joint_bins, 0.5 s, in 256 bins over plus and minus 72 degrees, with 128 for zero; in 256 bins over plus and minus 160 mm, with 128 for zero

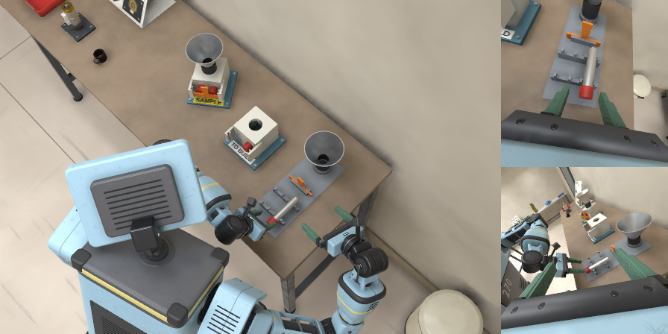R joints 44 47 25 116 -69 93 -14, 423 -333 1145, 37 85 -37, 84 -47 -25, 110. L joints 108 -5 -99 109 -138 88 102, 405 -141 939, 61 -23 -76, -30 -95 5, 54. Torso joints 437. Base. Camera -93 -522 2701, 33 27 -91, 48 -87 -8

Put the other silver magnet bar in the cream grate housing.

128 128 128 128 128 128 128 255 129 123 128 124 130 132 127 126 128 128 128 128
